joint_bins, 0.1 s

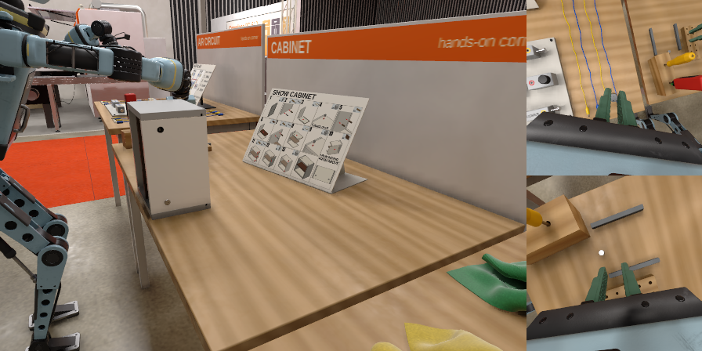R joints 105 12 -93 60 95 -64 -38, 624 -14 864, 8 32 -94, 99 -12 4, 26. L joints 85 76 -39 116 88 -89 12, 475 386 1068, 38 -17 -91, -42 -91 -1, 12. Torso joints 428. Base. Camera 236 -1444 1139, 45 83 -33, 88 -48 1

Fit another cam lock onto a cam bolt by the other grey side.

122 121 129 121 129 126 119 60 128 128 128 128 128 128 128 0 128 128 128 128
